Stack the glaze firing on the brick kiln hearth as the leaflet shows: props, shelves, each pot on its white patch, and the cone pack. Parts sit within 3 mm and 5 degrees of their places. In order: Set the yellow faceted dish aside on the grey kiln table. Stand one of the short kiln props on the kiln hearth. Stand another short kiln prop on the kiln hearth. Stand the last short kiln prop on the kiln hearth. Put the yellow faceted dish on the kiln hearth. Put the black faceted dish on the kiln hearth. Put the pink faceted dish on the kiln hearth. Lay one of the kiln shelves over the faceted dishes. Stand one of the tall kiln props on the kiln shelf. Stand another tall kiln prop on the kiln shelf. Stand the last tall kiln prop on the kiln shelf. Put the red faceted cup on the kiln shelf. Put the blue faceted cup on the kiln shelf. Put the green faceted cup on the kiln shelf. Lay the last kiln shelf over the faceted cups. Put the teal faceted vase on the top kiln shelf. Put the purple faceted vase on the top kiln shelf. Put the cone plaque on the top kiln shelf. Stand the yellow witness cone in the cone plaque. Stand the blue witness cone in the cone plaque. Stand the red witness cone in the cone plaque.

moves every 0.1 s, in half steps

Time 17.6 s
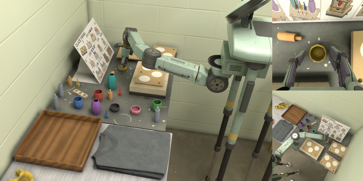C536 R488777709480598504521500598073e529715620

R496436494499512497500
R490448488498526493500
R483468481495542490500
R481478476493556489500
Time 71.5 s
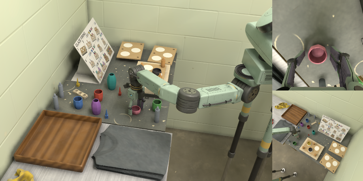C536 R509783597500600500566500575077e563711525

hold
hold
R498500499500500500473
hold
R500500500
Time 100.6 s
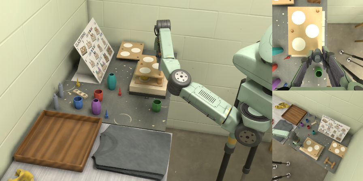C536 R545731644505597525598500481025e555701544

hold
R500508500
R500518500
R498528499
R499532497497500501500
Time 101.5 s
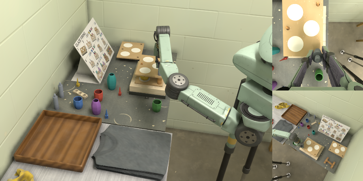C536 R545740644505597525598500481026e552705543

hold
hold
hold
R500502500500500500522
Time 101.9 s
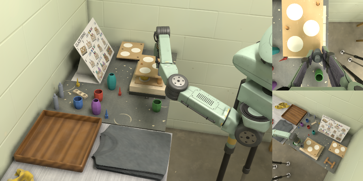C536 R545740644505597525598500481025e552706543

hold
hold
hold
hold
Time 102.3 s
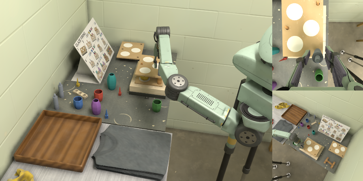C536 R545740644505597525598500481048e552706543

hold
R500492500
R500480500
R501462498
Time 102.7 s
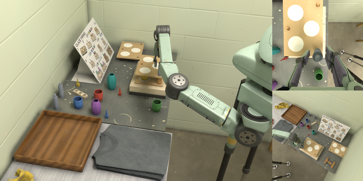C536 R545737644505597525598500481048e553705543

R499444497
R490442481
R477458453
R460478423
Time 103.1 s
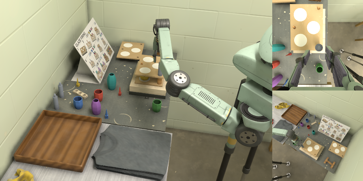C536 R542727637504597525598500481048e553700541

R449488402
R445494390
R443498388
R441502387
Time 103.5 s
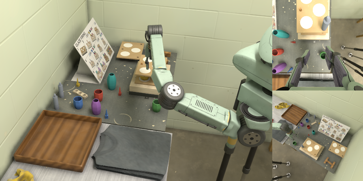C536 R530726614504597525598501481048e543701519

R442504385
R442504385
R442504385e486520405
R442506385e493522410
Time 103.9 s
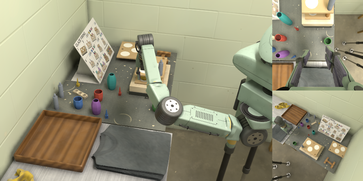C536 R518727590504597525598501481048e539704498

R441508387e502508409
R443506388500498500500e510492408
R442506385500492500500e514494409
R443508389501486498500
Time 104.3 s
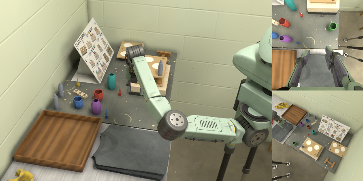C536 R505728565503597526599501485048e540705477

R441508389503476499500
R443508388504466500500
R443508388506458500500
R441508387508454501500
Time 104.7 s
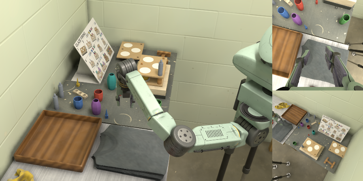C536 R493730541496595530599500511048e546708459

R443510389508452501500
R441510387508450503500
R441510387508450503500
R440510386507450505500e535516445
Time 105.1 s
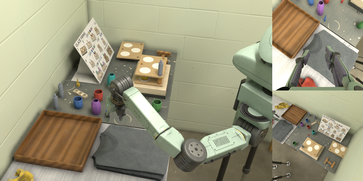C536 R482731520485593533591500542048e553710445

R440512386507450505500e532514452
R441512389507450505500e530512460
R438512384504448506500e528508465
R443512389504452506500e523508472
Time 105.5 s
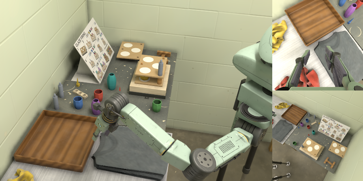C536 R468734492469591528566500575048e560713436

R443512389504452508500
R441514389504450508500
R441514389504452508500
R443516389502458507500
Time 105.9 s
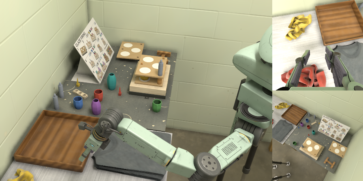C536 R455737468456588517535499593048e563714432

R445516390502466507500
R452514405500476506500
R458514423499484504500
R469510446
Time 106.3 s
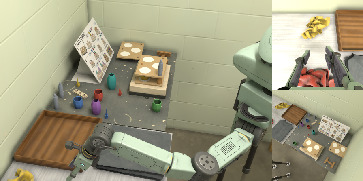C536 R446741448452587510520499598048e562715433

R481506465499498502500
R489502483
hold
hold
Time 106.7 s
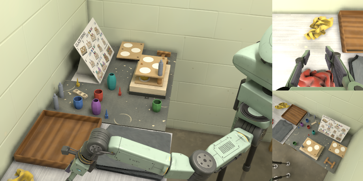C536 R444741445451587510520500598048e560715435

hold
hold
B500498497
B501493489
R499502502 B503486478
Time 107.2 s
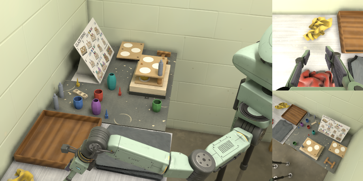C536 R442741448451586511521500598048e559715437

B505479467
B506473457
B506467448
B506463441
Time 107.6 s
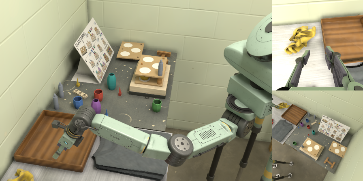C536 R427741485453586517533499594048e541715459

B507461437
B508459435
B507460436
B507461438
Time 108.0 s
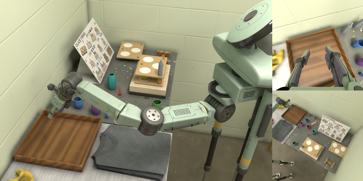C536 R412741538456587524548500588048e519715499

B506464442
B506467447
B505474458
B504480467
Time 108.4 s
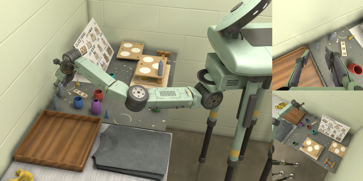C536 R408742594461587531562500578048e506715535

B503486477
B502493489
hold
hold
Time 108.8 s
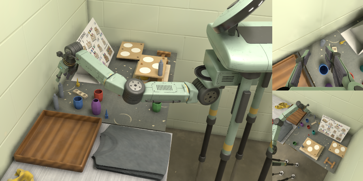C536 R408741612463587533566500575048e504715544

hold
hold
hold
hold
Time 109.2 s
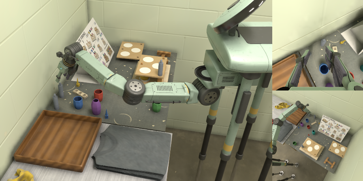C536 R408741611463587533566500575048e504715544

R498490499
R493482495
R481486487
R468502476
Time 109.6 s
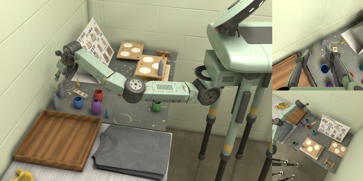C536 R407739610463587533566500575048e504713546

R455524471
R452544469
R463554480
R477552487
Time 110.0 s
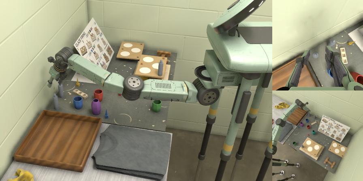C536 R399745604463587533566499575048e503715552

R489538494
R496522499
R500510500
R500504500
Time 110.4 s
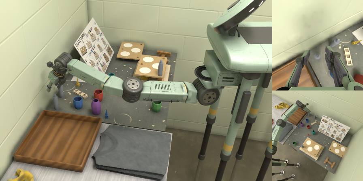C536 R397752604463587533566500575048e502718552

hold
R500500500
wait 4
R501500498
hold
hold
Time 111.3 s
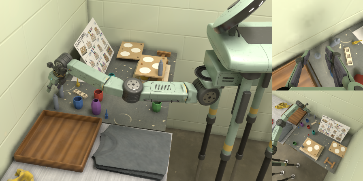C536 R397752603463587533566500575048e502718552

hold
R500510500
R500522500
R501542498
R501556496
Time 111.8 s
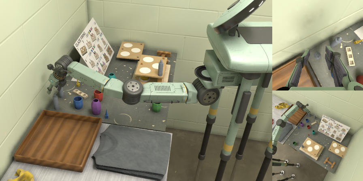C536 R397757603463587533566500575048e502721550

R501562498
R500556500
R500550500
R500540500
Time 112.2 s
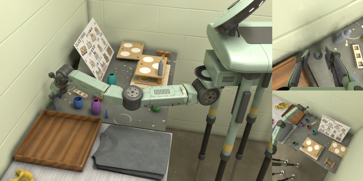C536 R397769603463587533566500575048e503727548

R500524500
R500514500
R500506500
hold
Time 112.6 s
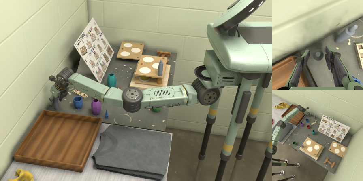C536 R397773603463587533566500575048e503729548

hold
R500500500500500500473
hold
hold
hold
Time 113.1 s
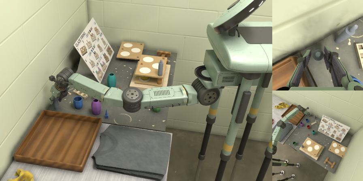C536 R397773603463587533566500575036e503729548

hold
hold
hold
hold
R500498500500500500492
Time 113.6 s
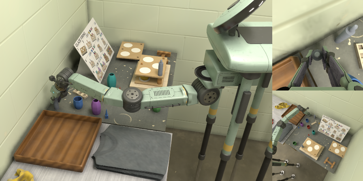C536 R397773603463587533566500575026e503729548

R500486500
R502472501
R511452506
R522438515
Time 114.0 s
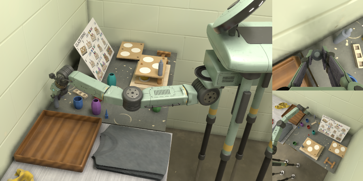C536 R398768603463587533566500575026e503727547

R548432532
R572438548
R587440560
R595440567e507482475
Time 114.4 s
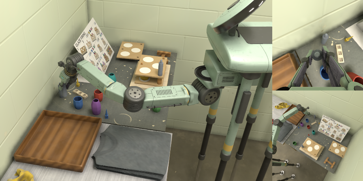C536 R411754613462586533566501575026e505721539

R599444568e503480486
R602448571
R601456573
R604462577
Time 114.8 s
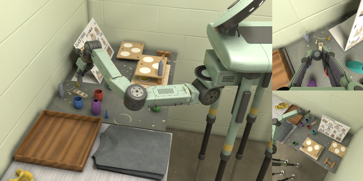C536 R432743628462586533566500575026e506716537

R603470578
R605474579
R604478577
R608480576
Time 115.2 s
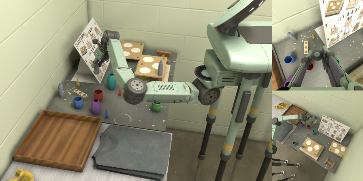C536 R455737644462586533566500575026e505710542

R609480568
R614478566
R613476559e498474551
R617476558
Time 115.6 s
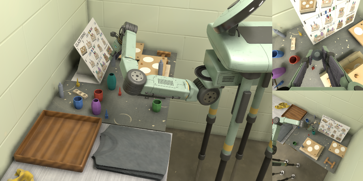C536 R478733658462586533566500575026e505704551

R619478554
R615478551
R619482552
R619486552
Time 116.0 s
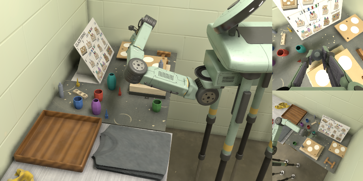C536 R504728670462586533566500575026e506697564

R621488553
R621490553e521474589
R617492554
R615494553
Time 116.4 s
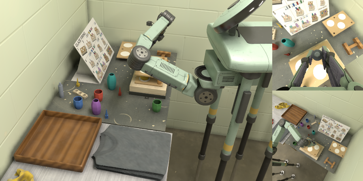C536 R530726681462586533566500575026e511690583

R611496552
R599500545
R577506535
R555514524
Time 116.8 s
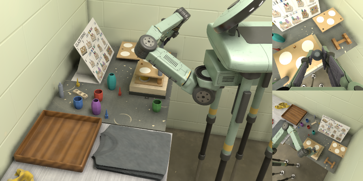C536 R551726691462586533566500575026e519685600

R527518514
R509520505
R500512500
R498504499
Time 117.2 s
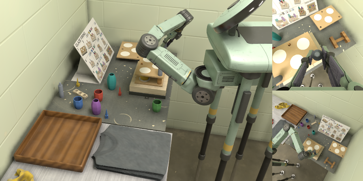C536 R554730693462586533566500575026e520686603

R500500500
hold
hold
R501508498
R503518497
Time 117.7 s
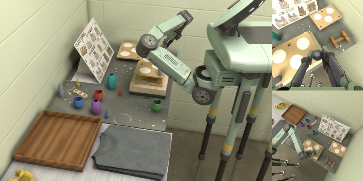C536 R554731693463587533566500575026e520686603

R501530496499500502500
R501534498e495518507
R501532498
R501526498498500499500
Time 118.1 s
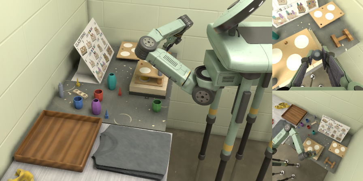C536 R554738692462586533566501575026e519690603

R500516500
R502510501
hold
hold
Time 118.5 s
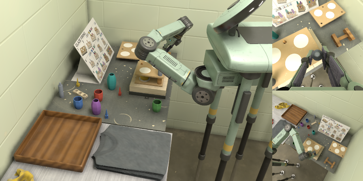C536 R555740692462586533566501575026e519690604

R500500500501500498519
hold
hold
R500500500500500500500
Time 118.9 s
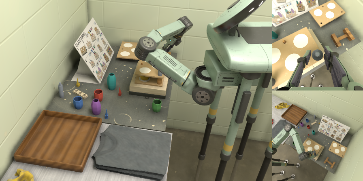C536 R555740692462587533566500575044e519691604

hold
hold
R500498500
R500488500
R500474500
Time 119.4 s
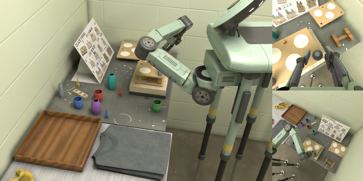C536 R555738692462587533566500575045e519690604

R498452499
R494434500
R477428500
R454432498
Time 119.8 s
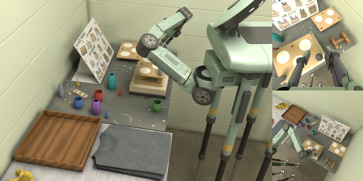C536 R551724692462587533566501575045e520685601

R433432497
R420426498
R411428497
R401430498e491494471
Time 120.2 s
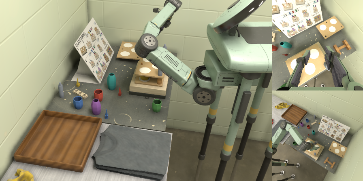C536 R533709691463587533566500575045e519682594

R394444499e491502479
R385458500
R378468502
R379478504
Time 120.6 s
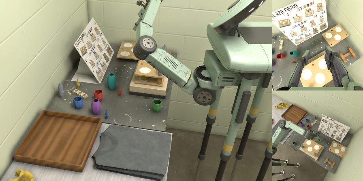C536 R512701691463587533566500575045e517682590

R376488506499498502500
R375496505501496503500
R377502499501492503500
R375506492502488501500
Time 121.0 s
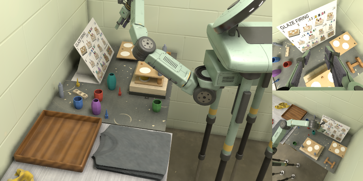C536 R482699691462587531563501578045e516684591

R380510484502488501500
R380514473501488503500
R386516462501488503500
R386520450499486502500
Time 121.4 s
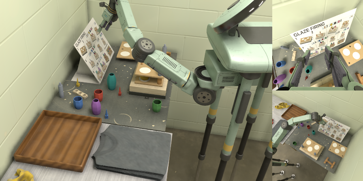C536 R456702684459587527556500583045e516687593

R397522439499486502500
R404524431501486503500
R411526423502486501500
R424526423500488500500
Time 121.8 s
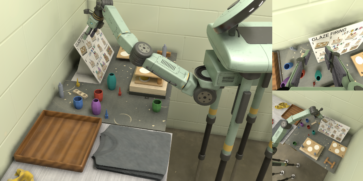C536 R439707671457587524548500587045e513690588

R436522432500490500500
R449518447500492500500
R466512464499494502500
R480508478499496502500
